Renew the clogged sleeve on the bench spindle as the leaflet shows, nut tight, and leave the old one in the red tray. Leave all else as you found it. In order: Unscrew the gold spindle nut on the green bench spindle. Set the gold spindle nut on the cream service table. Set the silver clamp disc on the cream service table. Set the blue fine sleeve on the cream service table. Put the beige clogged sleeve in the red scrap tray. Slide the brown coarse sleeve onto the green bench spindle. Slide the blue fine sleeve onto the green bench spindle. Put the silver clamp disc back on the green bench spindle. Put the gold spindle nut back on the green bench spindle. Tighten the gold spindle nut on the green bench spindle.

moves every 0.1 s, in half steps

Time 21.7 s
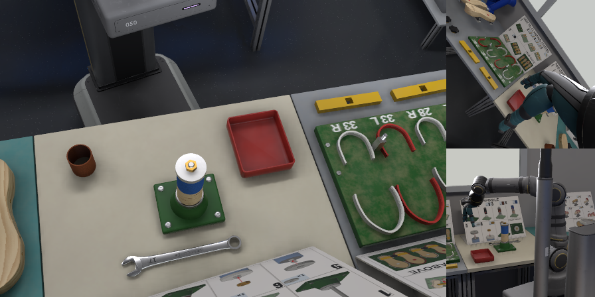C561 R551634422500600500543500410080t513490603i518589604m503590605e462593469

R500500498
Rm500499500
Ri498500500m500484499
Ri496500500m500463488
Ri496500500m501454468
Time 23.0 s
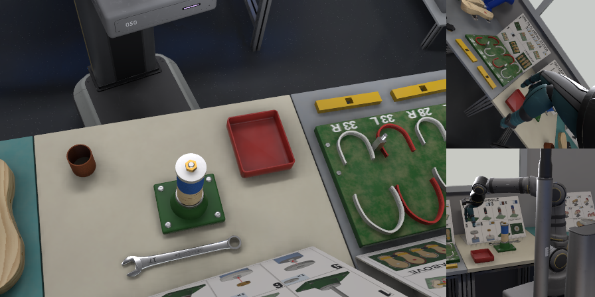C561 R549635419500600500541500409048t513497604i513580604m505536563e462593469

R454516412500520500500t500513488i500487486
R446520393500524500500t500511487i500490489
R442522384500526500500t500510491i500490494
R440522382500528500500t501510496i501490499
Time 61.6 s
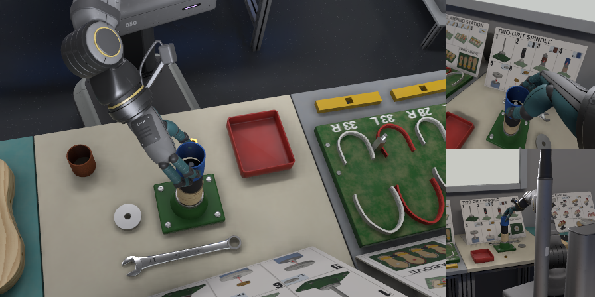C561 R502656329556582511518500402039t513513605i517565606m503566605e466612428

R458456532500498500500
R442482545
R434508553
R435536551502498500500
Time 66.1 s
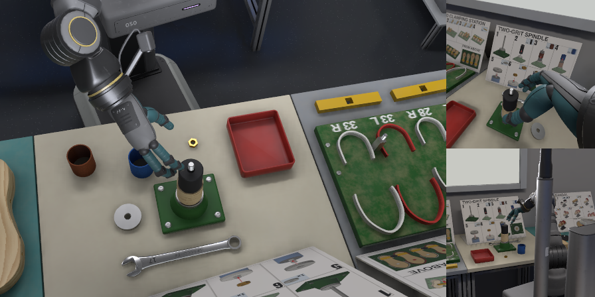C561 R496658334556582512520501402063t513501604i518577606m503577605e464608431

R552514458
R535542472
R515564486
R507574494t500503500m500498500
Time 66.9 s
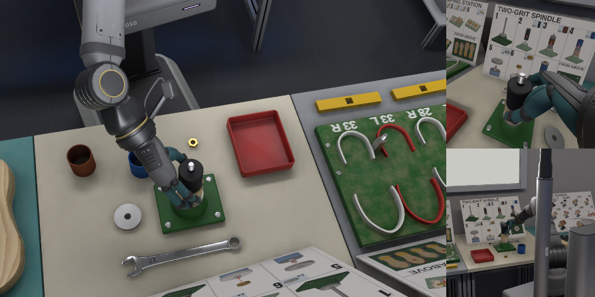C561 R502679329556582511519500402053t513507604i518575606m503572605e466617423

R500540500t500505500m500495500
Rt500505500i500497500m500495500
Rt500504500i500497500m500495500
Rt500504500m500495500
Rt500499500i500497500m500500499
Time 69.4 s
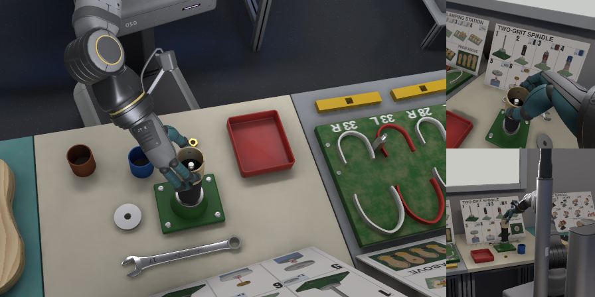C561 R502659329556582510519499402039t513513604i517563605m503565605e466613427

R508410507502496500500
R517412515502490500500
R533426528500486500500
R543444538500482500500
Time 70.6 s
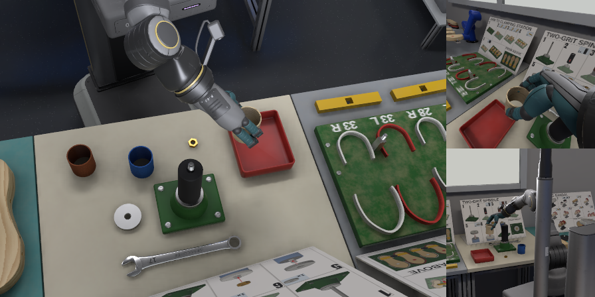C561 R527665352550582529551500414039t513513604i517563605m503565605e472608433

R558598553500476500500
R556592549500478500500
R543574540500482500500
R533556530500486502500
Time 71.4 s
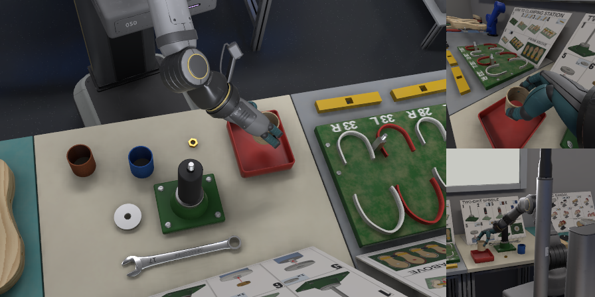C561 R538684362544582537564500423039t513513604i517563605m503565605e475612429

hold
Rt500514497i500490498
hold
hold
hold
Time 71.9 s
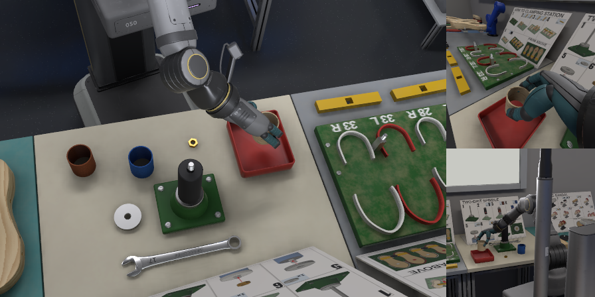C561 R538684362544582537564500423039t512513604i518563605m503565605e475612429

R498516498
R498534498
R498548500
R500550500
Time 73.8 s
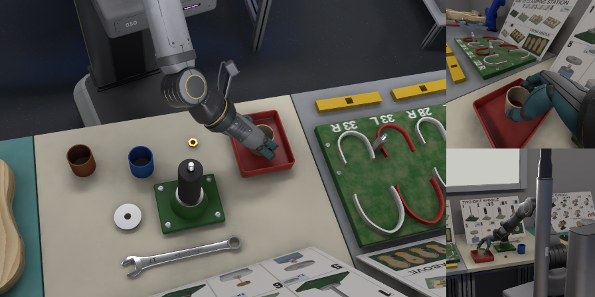C561 R538695362544582537564500423044t512510604i518566605m503567605e474617425

Rt500493500i500508500m500507500
Rt500495500
hold
hold
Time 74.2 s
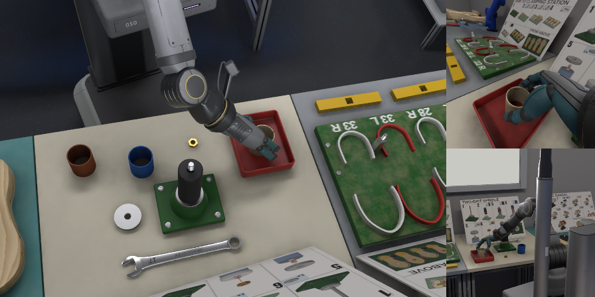C561 R538695362544582537564500423056t512505604i518573606m503574605e474617425

R500488500t500496500i500504500m500504500
R500468500i500504500
R494450499
R484442499500502500500
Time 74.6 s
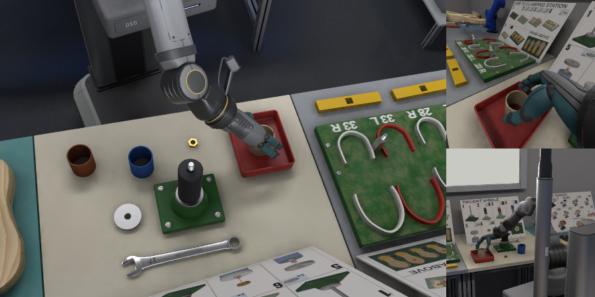C561 R538691362544582537564500423063t512502604i518577606m503577605e474615426

R461454498500508500500
R433470494500516500500
R404486492500522500500
R382494493502526500500
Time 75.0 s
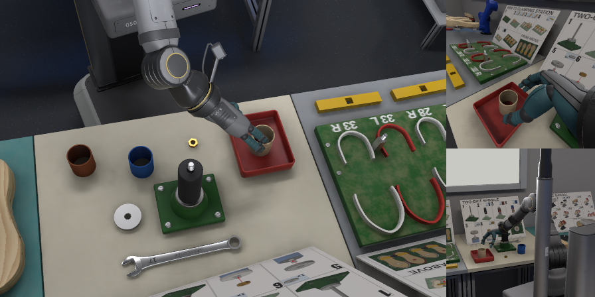C561 R528685361547582533557500418063t512501604i518577606m503577605e470610431

R370498493502528500500
R365498492502530500500
R365498492500530500500
R365496492500530502500
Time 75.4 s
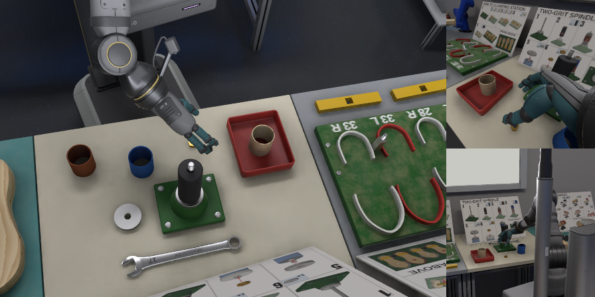C561 R508684359552581525544500410063t512501604i518577606m503577605e462605436

R365496492500530502500
R365498492500530502500
R365498492500530500500
R367498492500528500500
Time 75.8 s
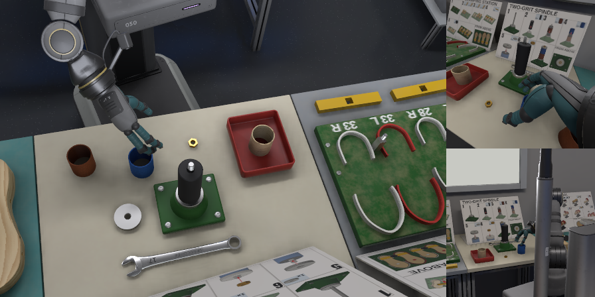C561 R484684358555582515526500403063t512501604i518577606m503577605e457603439

R369498491500528500500
R374498492500528500500
R388498493500526500500
R411498495500520500500
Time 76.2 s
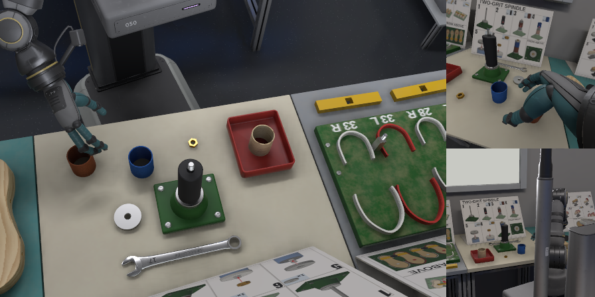C561 R458684356558582504507500400063t512501604i518577606m503577605e451603440

R444500496500512502500
R473500498
hold
R500498500500502500500
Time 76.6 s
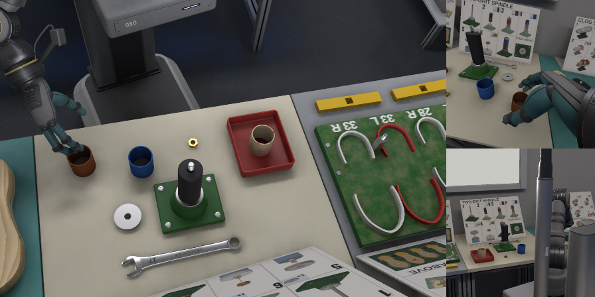C561 R451684355557582501501500400063t512501604i518577606m503577605e450604439

hold
hold
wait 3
R502502500
hold
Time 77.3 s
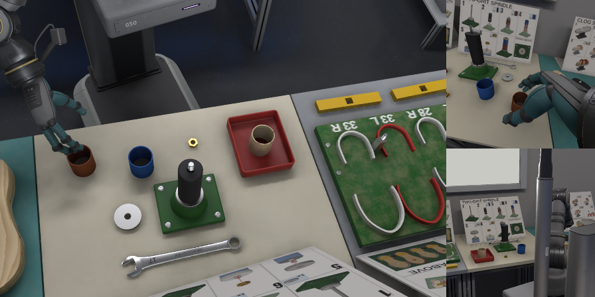C561 R451683355557582500501500400063t512501604i518577606m503577605e450603440

hold
hold
R498506482e504512481
R497516466
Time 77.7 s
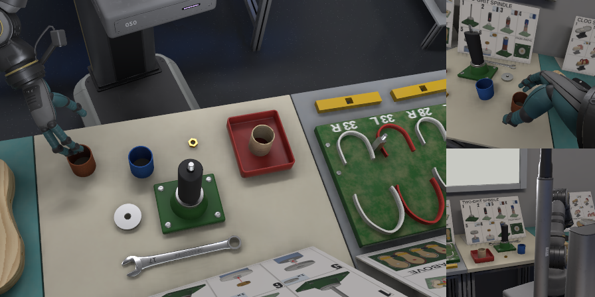C561 R451684354557582501501500400063t512501604i518577606m503577605e450604439

R496526454500498500500
R495534456t500504500i500498500m501497500
R496538470t500505500i500496500m501495500
R499542484t500506500i500496500m500495500
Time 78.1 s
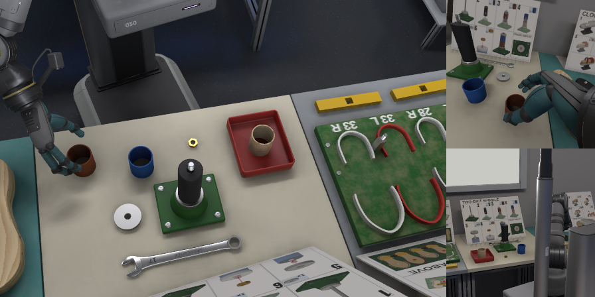C561 R450690347558582501502500400057t512505604i518574606m504574605e449610432

R501542494t500506500i500496500m500495500
R500538498t500505500i500496500m500495500
R500526500t500505500i500496500m500495500
R500512500t500505500i500496500m500495500
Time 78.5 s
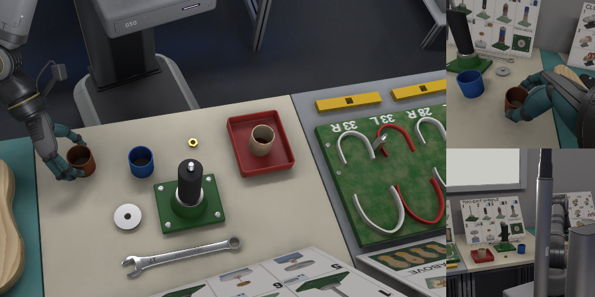C561 R450696347558582501501500400045t512511604i518570606m504568605e448613429

Ri500495500m500495500
Rt500499500i500495500m500499500
Ri500495500
Rt500501500i500499500m500499500
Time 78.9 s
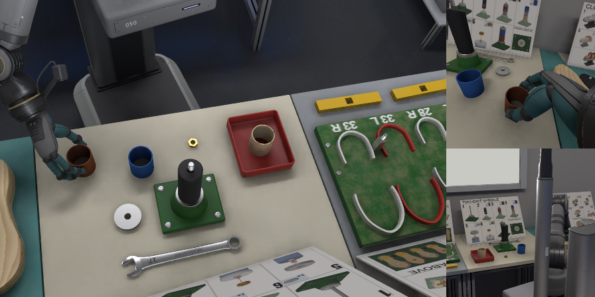C561 R450697347558582501501500400043t512510604i518565606m504567606e448613429

Rt501508499i500498499m500497499
Rt501514499i500495499m500496499
Rt501515498i500492499m500495499
hold
Ri499491499m500493499
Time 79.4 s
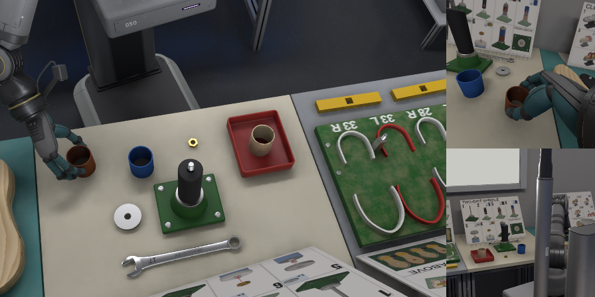C561 R450697347558582501501500400039t513514604i518565605m503566605e448613429

R500496500t500513498
R500478500
R502458500
R507436496
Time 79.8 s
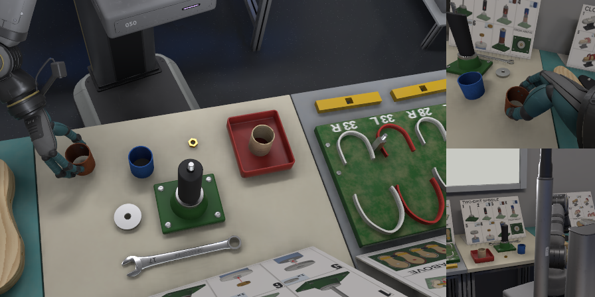C561 R450693347557582501501500400039t513513604i517564605m503565605e448611430

R519426492500498500500
R542420485500496500500
R564420476500494500500
R580420471500492500500
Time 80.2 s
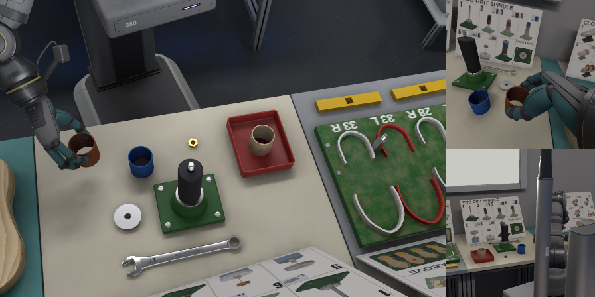C561 R456680345557582502503500400039t513513604i517564605m503565605e452607434

R587420469500490500500
R589420469500490500500
R591418468500490500500
R591418468500492500500
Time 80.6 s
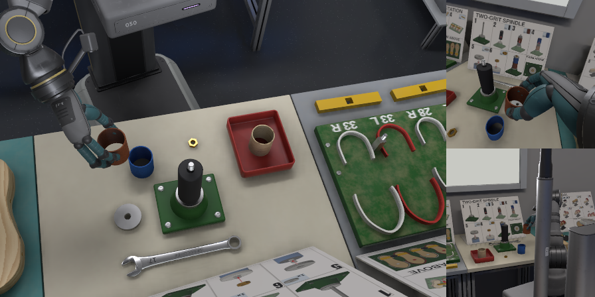C561 R472666339557582505509500400039t513513604i517564605m503565605e458605435

R591420468500492500500
R591422466500492500500
R591430466500490498500
R589448469498492498500
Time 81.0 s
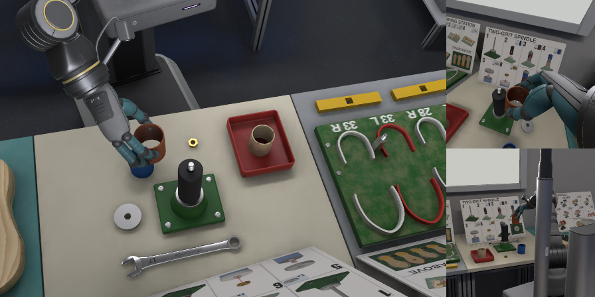C561 R488652334556582509515500401039t513513604i517564605m503565605e463607433

R586474471498492498500
R569502477
R547522482500496500500
R523536491
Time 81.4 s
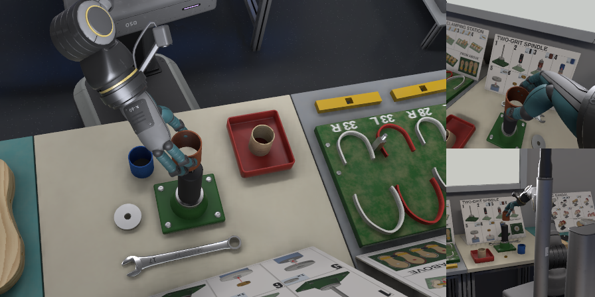C561 R501650329556582511518500402039t513513604i517564605m503565605e467612428

R509538496
R502530500
hold
hold
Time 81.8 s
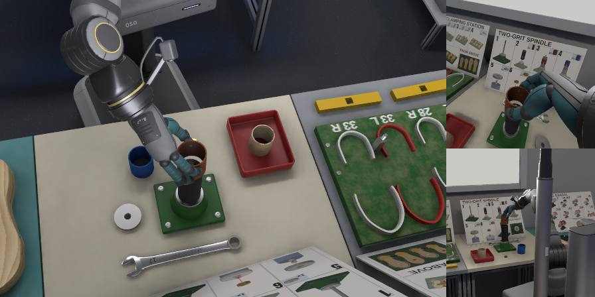C561 R502655329556582511519500402039t513513604i517564605m503565605e467613427

hold
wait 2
Rt499514498
R498498500
hold
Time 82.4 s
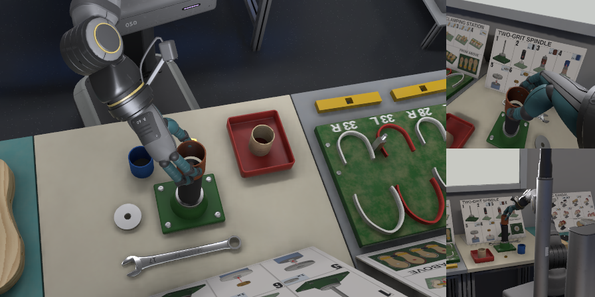C561 R502655329556582511519500402039t512513604i517564605m503565605e467613427

hold
hold
R500512502
R500526502
R500542502
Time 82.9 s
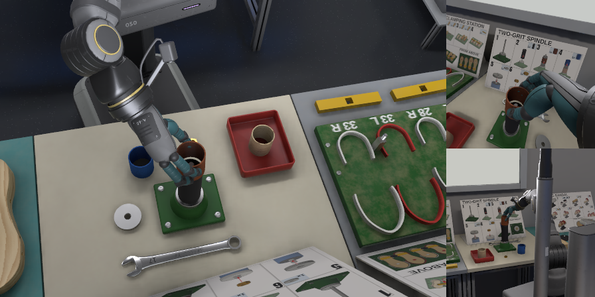C561 R502656329556582511519500402039t511513604i517564605m503565605e467613427

R500554500
R500570502
R500582502
R500588500t502514498i500492499
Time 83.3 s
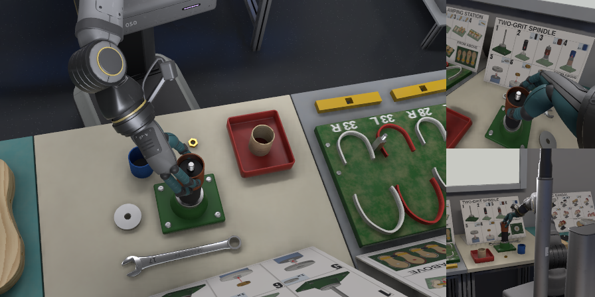C561 R502669329556582511519500402039t511513604i517564605m503565606e466614426

R500584500
R498568500
R500548502
R500526502
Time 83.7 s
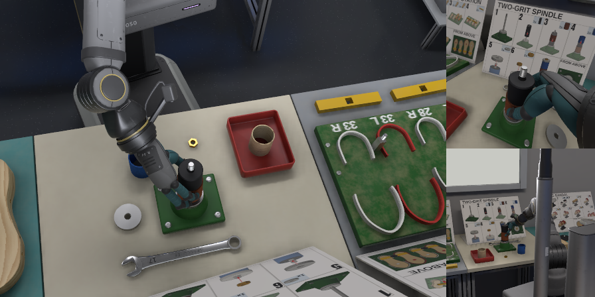C561 R502681329556582511519500402039t512513604i518565605m503565606e465617423

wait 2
Rt500511499i500494499m500495499
Rt500504500i500498500m500498500
Rt500499500i500501500m500501500
Rt500499500i500501500m500501500
Rt500498500i500502500m500502500
Rt500498500i500502500m500502500
Rt500495500i500505500m500505500
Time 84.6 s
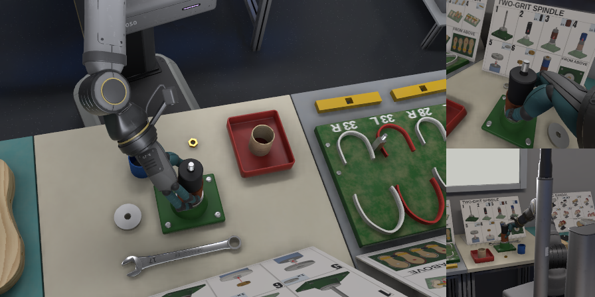C561 R502683329556582511519500402045t512511605i518567606m503568606e465618423

Rt500494500i500507500m500506500
hold
hold
R500496498t500497500i500503500m500503500
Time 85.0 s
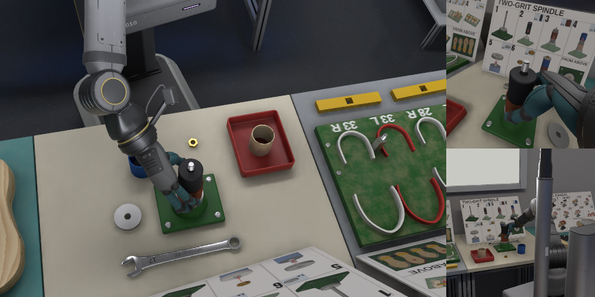C561 R502683329556582511519500402056t512505605i518574606m503574606e465618423

R500478498t500496500i500504500m500504500
R500458500
R500438500
R500428500
